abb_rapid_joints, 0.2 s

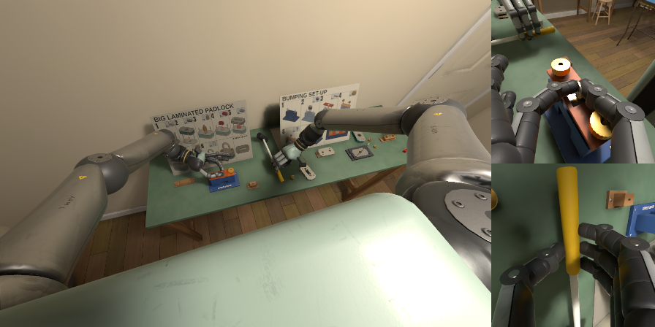R joints 72 58 -111 81 -42 33 23, 465 -288 895, -11 61 -78, -2 79 62, 12, tips 0 -16 145, 23 14 145, 0 13 146, -23 12 146. L joints 67 8 -112 35 -56 78 89, 489 -16 956, -52 -80 -30, -83 55 -2, 0, tips 0 13 144, 23 -77 145, 0 -1 143, -23 -78 145. Torso joints 888. Base. Head -16 58. Camera 117 -25 1600, 50 -14 -85, -28 -96 0
T_ROB_R: MoveAbsJ [71.8,57.5,-110.8,81.3,-42.3,32.5,23.5], vmax, fine, tool0;
T_ROB_R: g_MoveTo 11.9;
T_ROB_R: Set_thumb [0.0,-16.4,145.0];
T_ROB_R: Set_index [23.0,13.6,145.5];
T_ROB_R: Set_middle [0.0,13.2,146.1];
T_ROB_R: Set_ring [-23.0,12.1,146.1];
T_ROB_L: MoveAbsJ [66.6,7.9,-112.3,34.8,-56.3,78.5,89.0], vmax, fine, tool0;
T_ROB_L: g_MoveTo 0.0;
T_ROB_L: Set_thumb [0.0,13.4,144.1];
T_ROB_L: Set_index [23.0,-77.4,145.0];
T_ROB_L: Set_middle [0.0,-1.0,143.1];
T_ROB_L: Set_ring [-23.0,-77.6,144.9];
Set_torso [888.4];
Set_base [0.0,0.0,0.0];
Set_head [-16.4,58.5];

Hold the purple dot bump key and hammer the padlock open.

T_ROB_R: MoveAbsJ [74.0,56.5,-110.8,87.9,-45.6,18.8,29.0], vmax, fine, tool0;
T_ROB_R: g_MoveTo 0.2;
T_ROB_R: Set_thumb [0.0,6.2,134.2];
T_ROB_R: Set_index [23.0,3.0,141.6];
T_ROB_R: Set_middle [0.0,3.2,143.1];
T_ROB_R: Set_ring [-23.0,0.8,141.1];
T_ROB_L: MoveAbsJ [66.6,6.9,-116.4,32.4,-52.5,82.8,89.8], vmax, fine, tool0;
T_ROB_L: Set_thumb [0.0,-8.0,133.2];
T_ROB_L: Set_index [23.0,-78.1,145.3];
T_ROB_L: Set_middle [0.0,23.3,127.0];
T_ROB_L: Set_ring [-23.0,-78.5,144.7];
Set_base [0.0,-0.1,0.0];
Set_head [-16.2,58.4];
